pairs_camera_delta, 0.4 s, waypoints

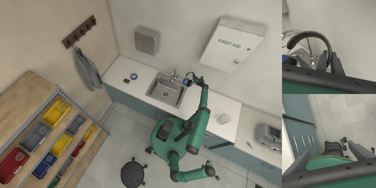R 602 690 1217, 30 40 87, -49 84 -22, 110. L 683 -227 1683, -15 -58 80, 98 0 19, 12. Base. Camera 2669, -2 -48 -88

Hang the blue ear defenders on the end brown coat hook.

R: position x=+0 y=+0 z=+0 rotation rx=+0.1 ry=+0.0 rz=+0.0 | L: position x=-110 y=-26 z=-53 rotation rx=+17.3 ry=-6.1 rz=-17.8 grip=-12 | base forward=+0 left=+0 turn_left=+0.0
